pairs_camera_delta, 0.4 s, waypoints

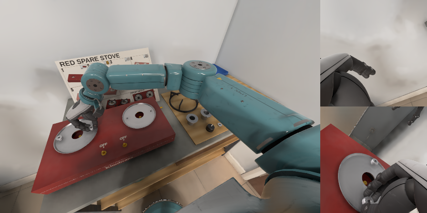R -273 79 419, 1 70 72, -99 11 -9, 11, tips 15 33 124, 24 58 126, 7 60 125. L -643 98 278, 0 70 72, 65 54 -53, 96, tips 15 12 123, 24 -102 126, 6 -107 125. Base. Head -23 46. Camera 1275, 0 -70 -72

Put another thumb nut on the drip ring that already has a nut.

R: position x=+0 y=+3 z=+3 rotation rx=+0.0 ry=+6.3 rz=+6.5 grip=-11 thumb thumb_x=+1 thumb_y=+12 thumb_z=-4 index index_x=-1 index_y=-7 index_z=-2 middle middle_x=-1 middle_y=-6 middle_z=-2 | L: position x=+0 y=+0 z=+0 thumb thumb_x=+0 thumb_y=+0 thumb_z=+0 index index_x=+0 index_y=-4 index_z=-2 middle middle_x=+0 middle_y=+0 middle_z=+0 | base forward=+0 left=+0 turn_left=+0.0 | head pan=+0.1 tilt=+0.0
